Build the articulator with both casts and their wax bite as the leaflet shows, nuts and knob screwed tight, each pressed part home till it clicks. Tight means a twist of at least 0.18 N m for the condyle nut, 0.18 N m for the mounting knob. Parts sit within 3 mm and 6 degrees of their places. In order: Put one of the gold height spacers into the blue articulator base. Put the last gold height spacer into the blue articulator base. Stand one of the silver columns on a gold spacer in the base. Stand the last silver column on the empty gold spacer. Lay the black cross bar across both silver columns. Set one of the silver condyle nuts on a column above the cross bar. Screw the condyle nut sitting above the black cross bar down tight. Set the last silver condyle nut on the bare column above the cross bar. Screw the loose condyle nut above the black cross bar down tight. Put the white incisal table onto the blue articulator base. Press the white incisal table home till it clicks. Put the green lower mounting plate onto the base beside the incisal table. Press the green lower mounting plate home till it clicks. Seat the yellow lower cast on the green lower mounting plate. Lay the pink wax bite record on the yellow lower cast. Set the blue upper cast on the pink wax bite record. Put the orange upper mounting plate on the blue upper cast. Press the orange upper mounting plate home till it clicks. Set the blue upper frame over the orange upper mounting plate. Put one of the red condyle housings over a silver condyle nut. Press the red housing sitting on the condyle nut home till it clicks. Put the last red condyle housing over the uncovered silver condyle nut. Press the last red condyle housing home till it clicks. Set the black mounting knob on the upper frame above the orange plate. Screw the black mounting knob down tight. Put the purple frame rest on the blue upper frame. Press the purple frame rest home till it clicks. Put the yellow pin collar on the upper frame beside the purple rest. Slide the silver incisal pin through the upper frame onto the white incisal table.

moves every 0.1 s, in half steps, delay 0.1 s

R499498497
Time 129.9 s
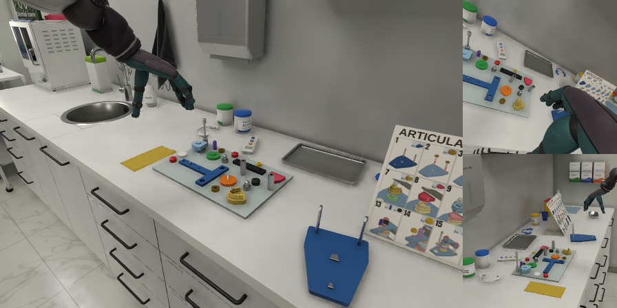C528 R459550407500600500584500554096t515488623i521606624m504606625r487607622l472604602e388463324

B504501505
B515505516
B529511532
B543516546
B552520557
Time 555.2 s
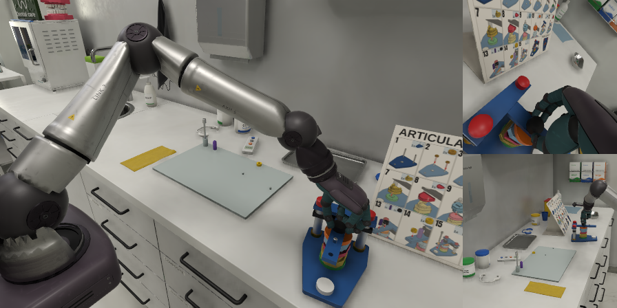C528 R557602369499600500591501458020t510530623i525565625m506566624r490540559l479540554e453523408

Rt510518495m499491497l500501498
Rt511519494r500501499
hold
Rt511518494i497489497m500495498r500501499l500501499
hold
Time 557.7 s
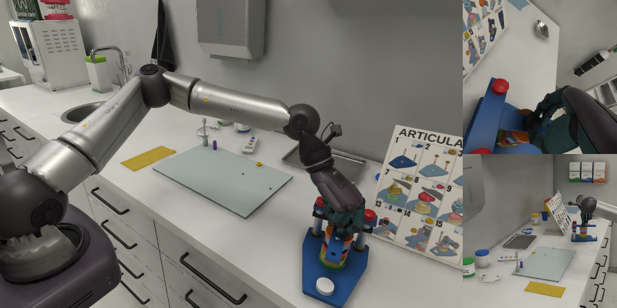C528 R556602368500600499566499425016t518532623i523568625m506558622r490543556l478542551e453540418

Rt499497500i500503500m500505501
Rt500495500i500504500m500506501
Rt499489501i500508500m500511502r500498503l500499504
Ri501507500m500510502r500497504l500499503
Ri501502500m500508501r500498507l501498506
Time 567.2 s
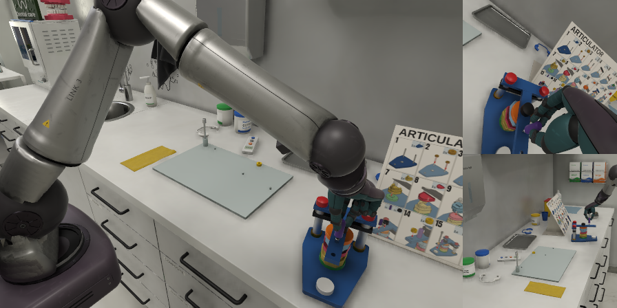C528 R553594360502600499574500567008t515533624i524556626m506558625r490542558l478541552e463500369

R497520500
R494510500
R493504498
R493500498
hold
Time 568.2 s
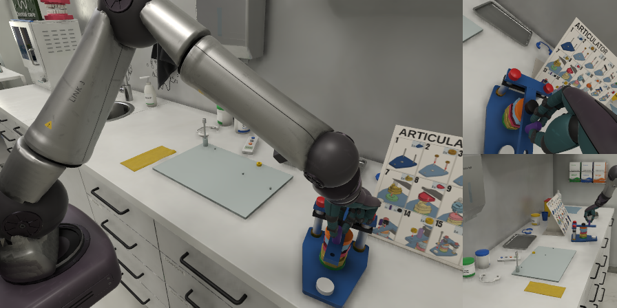C528 R552597360502600499574499567009t516533625i524556626m507558625r490542557l478541552e464500368

Rt500497500i500503500m500503500
Rt500495500i500505500m500505500
Rt500490500i500514500m500512500r500500503l500499503
Rt499494500i500511500m500509500r500500504
Rr500500504
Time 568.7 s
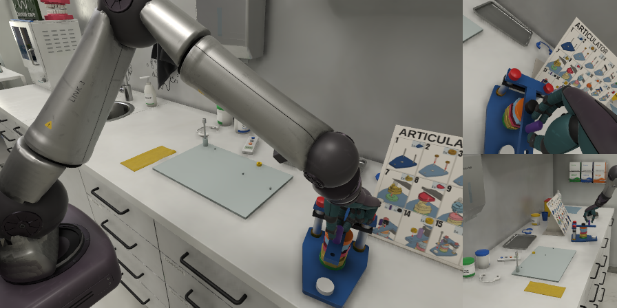C528 R552597360502600498574500567029t516524625i524568626m507568625r490542560l478540554e464500368

Ri500501500r500500503l501498503
Rr501498504l501498503
R499494499r500498504
R499476499l501500502
R500458500
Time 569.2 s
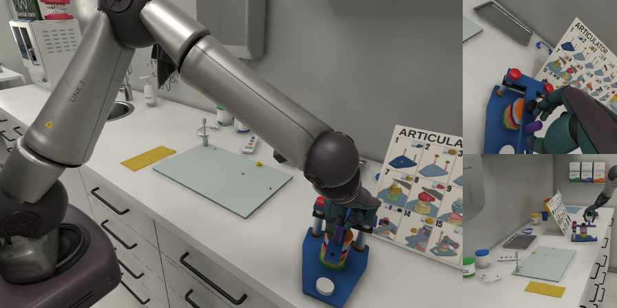C528 R552596360502600499574500567030t515524625i524569626m507569625r490540565l479538558e463500368

R509460510501500501500r500500501l500501501
R517472519504500504500l500501501
R521488524e516516515
R519496521
R512500513
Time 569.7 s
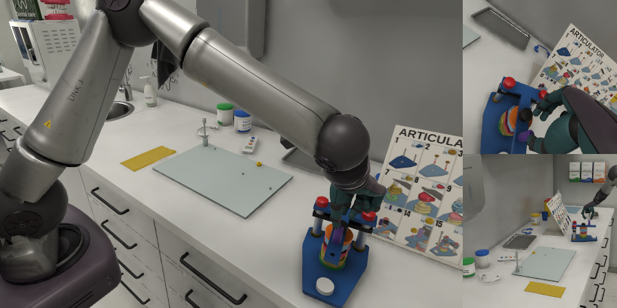C528 R555591363500600500574500567030t515524625i524569626m507569625r490540566l479539559e464500370

R505502506
R501508501
R499514499
R499520499
R499524499
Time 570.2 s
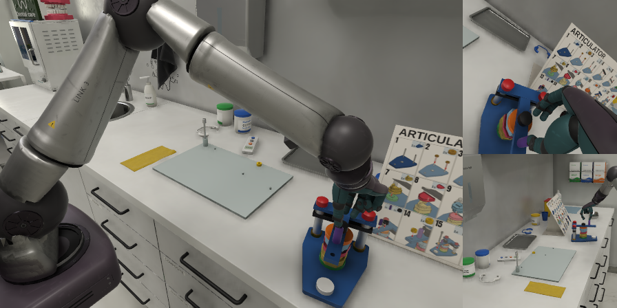C528 R556592364500600500574500567031t515524625i524569626m507569625r490540566l479539559e465501370

R497528500
R497534500t500501500
R497534500
hold
Rt502502500
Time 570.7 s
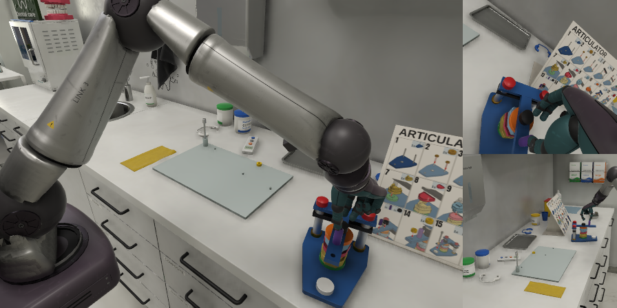C528 R556594363500600499574501567031t514523624i524569626m507569625r490540566l479539559e465502371

hold
Rt502503501
hold
hold
R501532501t502503501
R501538501
Rt503503501
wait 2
R500528503
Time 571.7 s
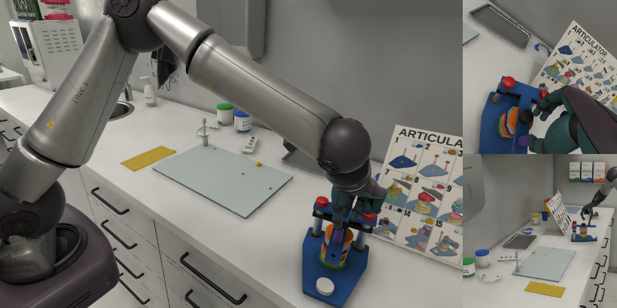C528 R556594363500600499574501567030t515524624i524569626m507569625r490540566l479539559e466502371

R500516503
R500502503
R499492501t503503500
R499492501t503504500
hold
R497494500
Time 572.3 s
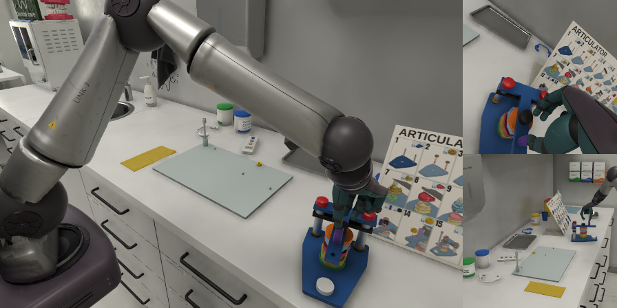C528 R556593363499600499574501567030t516524625i524569626m507569625r490540566l479539559e465502370

Rt501503499
hold
Rt499499499
R497498497t498498500i500499500m500499500
R491498490
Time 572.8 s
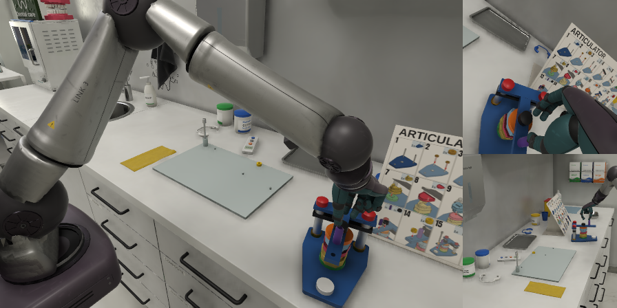C528 R556592364500600500574500567028t516526624i524569626m507569625r490540566l479539559e464501370

R483500481
R480500475
R480500475
R485502484
R491504490
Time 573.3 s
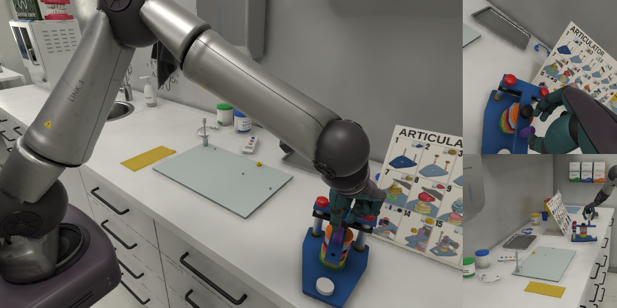C528 R553592360500600500574500567028t515525624i524568626m507569625r490540566l479539559e463500368

R495514497
R497524497
R496528498
R497524497e511512506
hold
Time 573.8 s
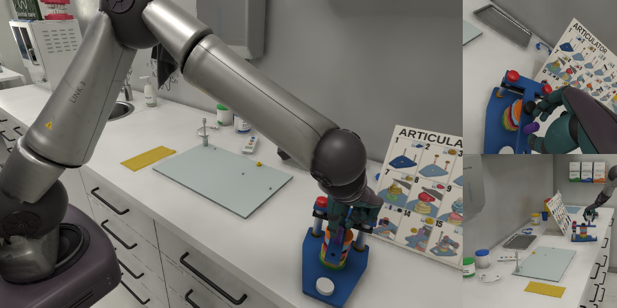C528 R553596359500600500574500567028t515525624i524568626m507569625r490540566l479539559e465500368

R499508499
hold
Rt500505500i500493500m500495500
hold
Rt500505500i500493499m500495500
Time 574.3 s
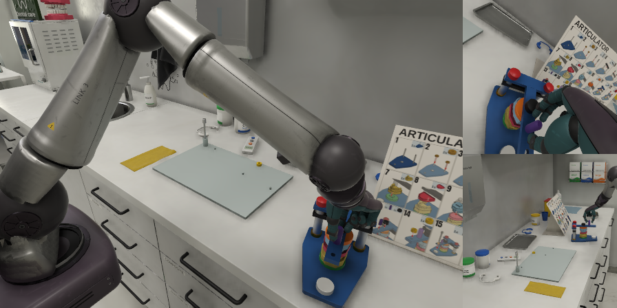C528 R553597359500600500574500567020t515529624i524563626m507565625r490540566l479539559e465501369

Rt500504500i500493499m500495500
Rt500504500i500494500m500495500
Rt500504500m500495500
Rt500505500i499501500m500495500
Rt500503499i499497499m500499499
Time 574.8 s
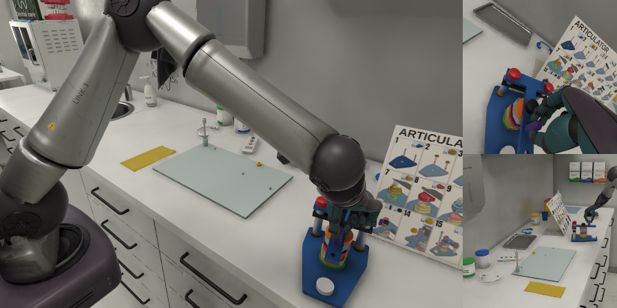C528 R553597359500600500574500567010t515533625i524559626m507559626r490540566l479539559e465501369

Rt500506498i499495498m500498498r500500498l500500498
Rt500504498r500500497
Rl501500497
R496498498i499496499r500500497
Rt500505499i499497499r500500497l501501498
R494498500
R494498500r500501498l500501498
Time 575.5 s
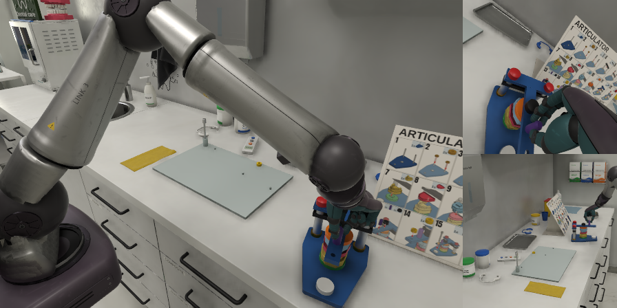C528 R553598359500600500574500567009t515533624i524557626m507559625r490540562l479539556e465501369

R494498500i499496499r500501498
hold
Rr500501499
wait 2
Rt500503499i500498499m500499500
Rt500501500i500501500m500499500
Rt500498500i500502500m500502500
Rt500496500i500504500m500504500
Rt500491500i500511500m500510500r500499502l500500501
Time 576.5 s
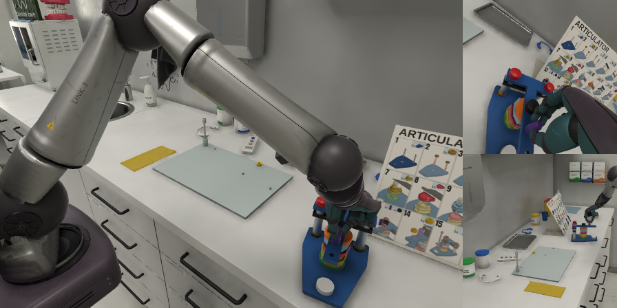C528 R552597359500600500574500567012t515532625i524559626m507560625r490542559l479540554e465501369

Rt500493500m500508500r500500502l500500502
Rt500496500i500506500r500501503
Rr500500503l500500502
hold
Rr500500502l500500502
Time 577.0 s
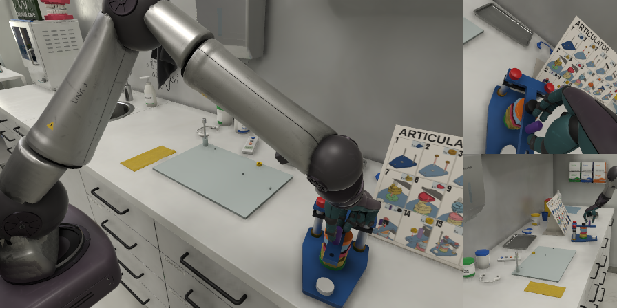C528 R552597359500600500574500567028t515525624i524569626m507569625r490541563l478540556e465501369

R497482503r500500502
R495454510
R488440543500496500500t500498500i500502500m500502500r500499501l500499501
R476450594500490500500r500499501
R468472641500486500500
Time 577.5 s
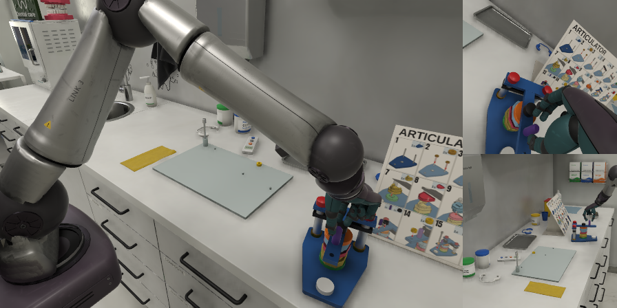C528 R551592363500600500573500568030t515524624i524569626m507570625r490541565l478540558e460498369

R459492670500484500500l501500501e448488549
R457504680500482500500l501500501e453496552
R455510684501482499500e460502554
R455514684501480499500e467508553
R455518684501480499500e473514556
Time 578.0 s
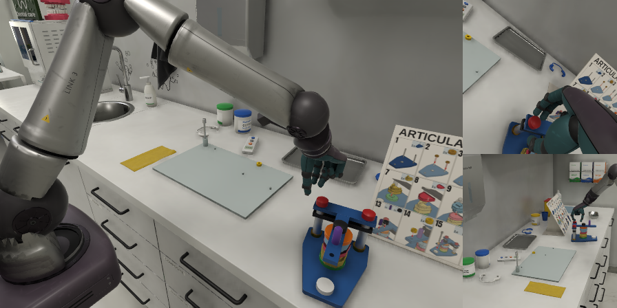C528 R544591395500600500565500576032t515523624i524570626m507571625r490540566l479539560e451497379

R455524682501480499500e478522560
R455528682501482499500
R457532680501482499500
R457534680503482500500
R457540680503480500500
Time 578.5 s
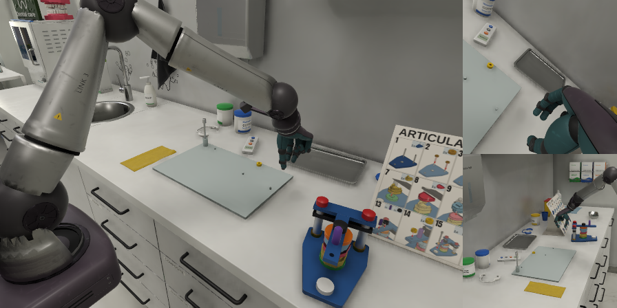C528 R536596430501600500555499583032t515523624i524571626m507571625r490540566l479539560e448502391

R457546677503480500500e498562576
R457556675501482499500
R459568670501482499500
R462580656501482499500
R468590636501484499500
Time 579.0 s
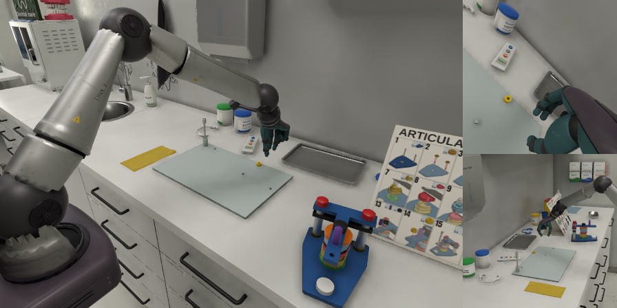C528 R528606465500600501544499590032t515523624i524571626m507571625r490540566l479539560e448516406

R476580599501488499500
R485552559
R493524525
hold
hold
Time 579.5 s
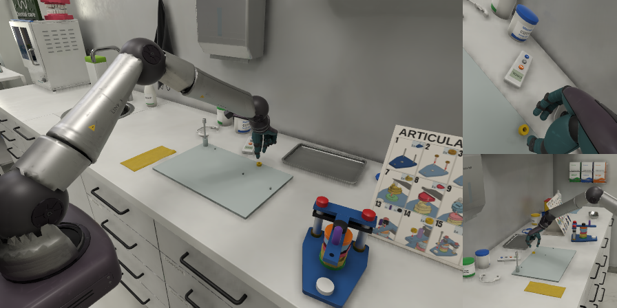C528 R524618481501600501538499592032t515523624i524571626m507571625r490540566l479539560e450526412

hold
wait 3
R502498496
hold
hold
hold
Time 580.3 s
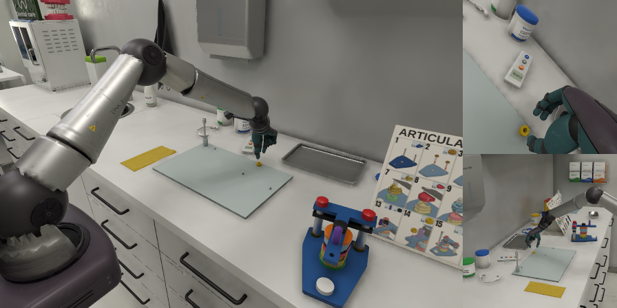C528 R524618481501600502538498592032t515523624i524571626m507571625r490540566l479539560e450526411

R497530497
R497558497500500503500e512532511
R497568497
R499554499
R499530499
R500514497t500506500i500492500m500494500
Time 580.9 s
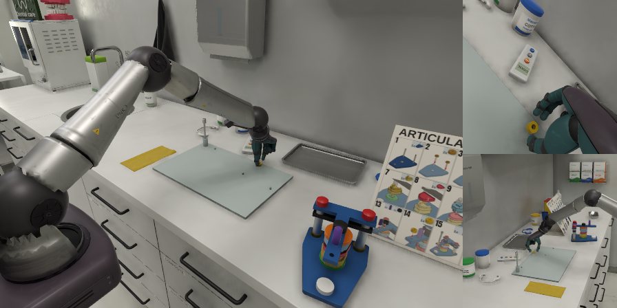C528 R524627481500600501538499592032t515523624i524571626m507571625r490540566l479539560e453531413

Rt500512500i500487500m500488500
Rt500512500i500493499m500488500
R499500499t500505500i500494499m499495500
hold
Rt501506497i499495499m499498498r500500498l500500499
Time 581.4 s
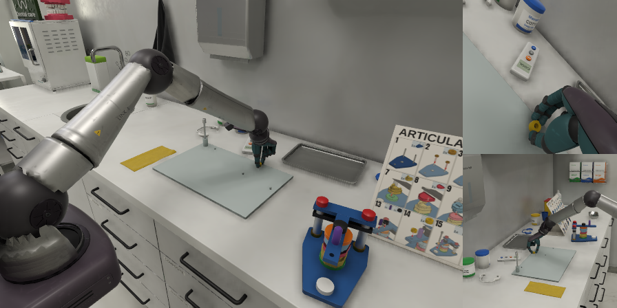C528 R524629481500600501538499592014t515531625i524560625m506561626r490540566l479539560e453531413

R499494499r500500497l500500497
R499464499t501507498m500497499
R500422497t500505499m500498500r500500497l500500497
R500376492
R504346480r500501498l500501498e462432475
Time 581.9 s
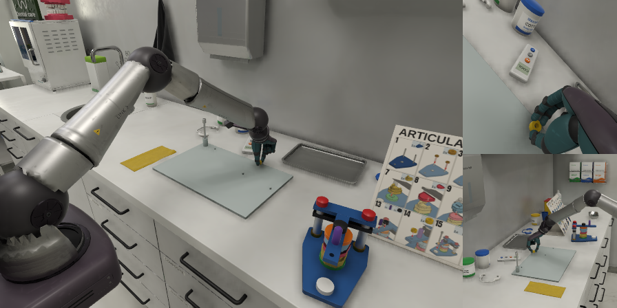C528 R524623481500600501538499593012t515532624i524559625m506560625r490540562l479539556e451527412

R505332463e461424465
R509330444500504500500e460422458
R513336421500516500500e455418452
R519346401500530500500e446420449
R520360381500540500500i499496499r499500499
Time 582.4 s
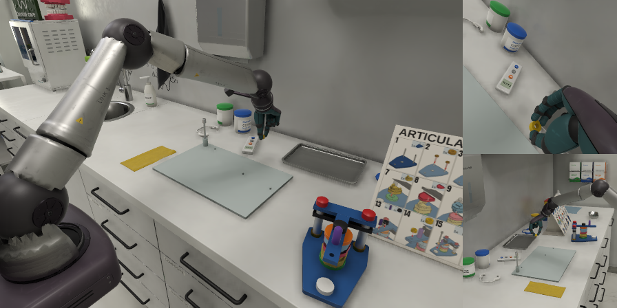C528 R526592472500600502542498591012t514532624i524559625m506560625r490541561l478540555e442511404

R522374368499546501500t501506499
R526390354499548501500l500500499
R529406343499550501500r500501499
R530422335500550500500e455452449
R530436329500550500500e460460455
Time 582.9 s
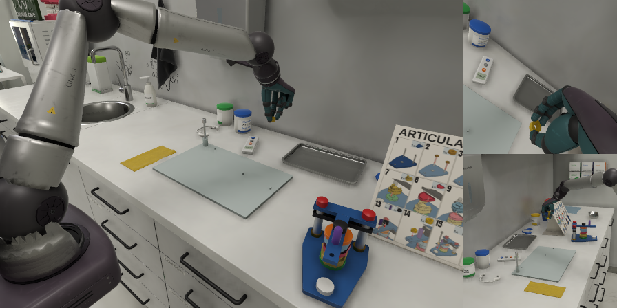C528 R530569446500600502567499574012t514532624i524559626m506560625r490541560l478540554e432498392

R529450325500550500500
R530462320499550501500
R532474319499550501500
R531486318499550501500t501505499
R531500318499550499500i499495499e500492482
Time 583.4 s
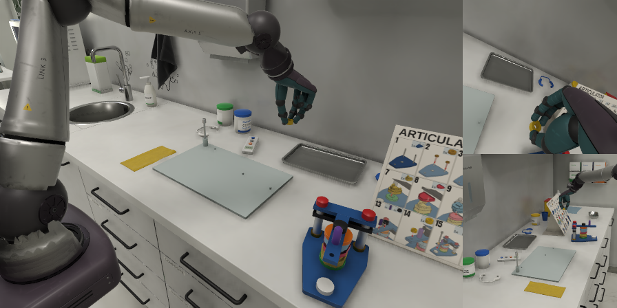C528 R536561416501600502586499551012t514532624i524559626m506560625r490542559l478540554e428493385

R531512318499550499500t501506499
R530528320499550499500t501505499i500496499
R530542323500550500500
R528564330499548501500r500500501l501500501
R526582340500548500500i499497499e563520511
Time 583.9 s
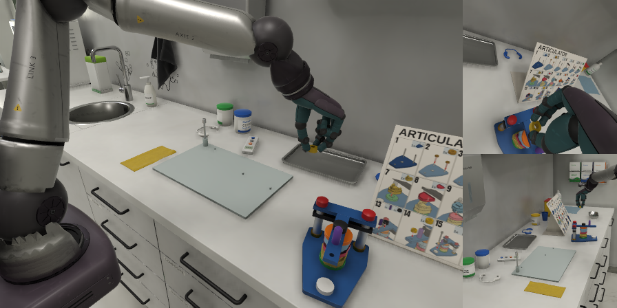C528 R542563382501600501598498520012t514532625i524558626m506560625r490542559l478540554e430492382

R524604356499536499500e575520500
R519624376499524499500
R513636406
R507636435t501506498i499496498
R502600463r500500499l500500499
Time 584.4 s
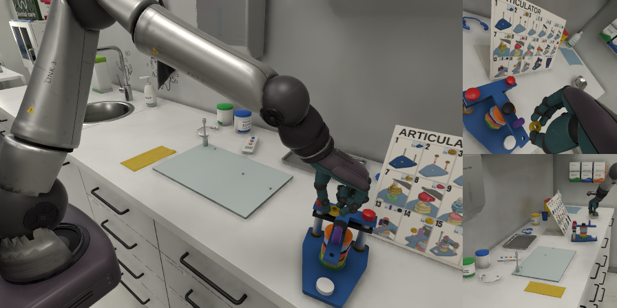C528 R547586354501600501600499497012t514532625i524559626m506560625r490542560l479540555e447495379

R498558483500502500500
R498522494
Rt501504499i499496499
hold
Rl500500501
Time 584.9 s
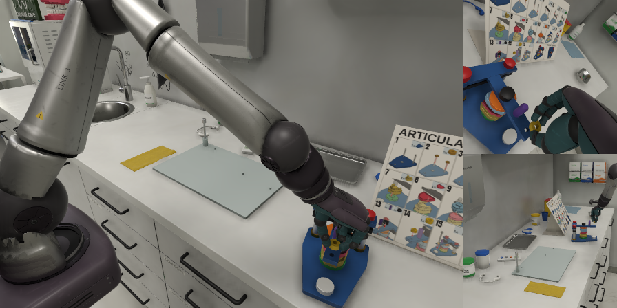C528 R548596351501600501600499496012t514532624i524559625m506560625r490542560l478540554e452496377

Rr500500501
hold
hold
R499498501
hold
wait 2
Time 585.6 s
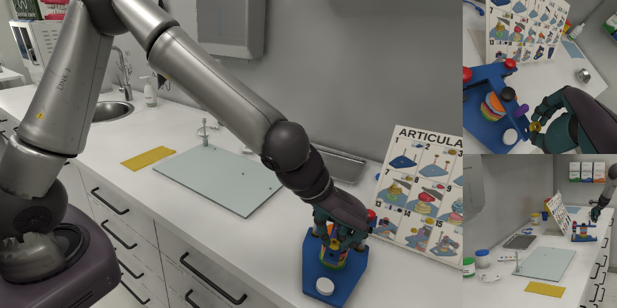C528 R548596351501600500600499496012t514532624i524558625m506560625r490542561l478540555e452496377

hold
R499518499500500497500
R499536499500500494500e518500478
R497540497e520500477
R497532497502500496500e517502483
Re510502491
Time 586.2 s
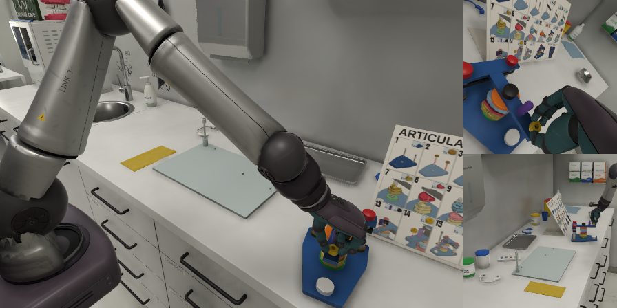C528 R548601351504600501600496496012t514532624i524558625m506560625r490542561l478540555e454496374

R499508499
hold
hold
hold
hold
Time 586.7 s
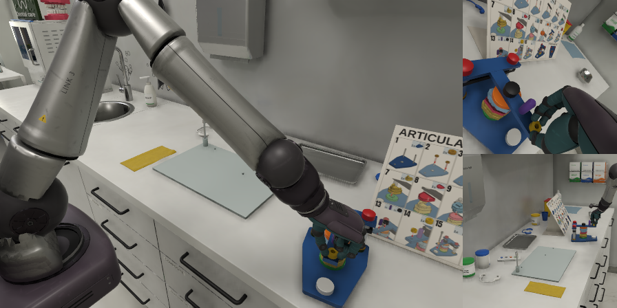C528 R548603351504600501600496496013t514531624i524559625m506560625r490542561l478540555e455496374

Rt501502500i500498500m500499500
Rt499500500i500499500m500499500
Rt500498500i500502500m500502500
Rt500496500i500505500m500505500
Rt501492500i500511500m500510500r500499501l500500501
Rt501494500m500509500r500499503l501499502
Rm500505500r500498503l501499503
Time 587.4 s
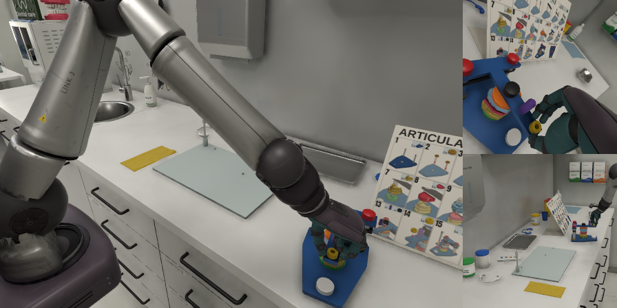C528 R548603351504600501600496496029t514524625i524568626m506568625r490541562l478540556e455496374

Rr500499503l501499503
Rr500500502l500500502
Rr500500502l500500502
R499478499
R499442499r500500501
R491404516
